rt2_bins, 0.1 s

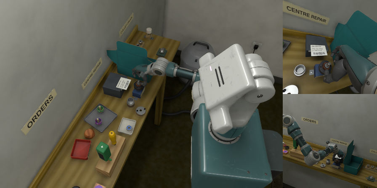R 350 -561 117, 19 9 -98, 70 -71 7, 35, tips 16 13 112, 15 83 117, 6 43 74, -10 40 67, -21 39 60. Base. Camera 221 311 1185, 8 -59 -81, -99 -12 0

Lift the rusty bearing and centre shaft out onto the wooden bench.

0 128 128 127 128 128 128 189 128 128 128 128 126 128 128 128 128 128 128 128 128 128 128 128 128 128
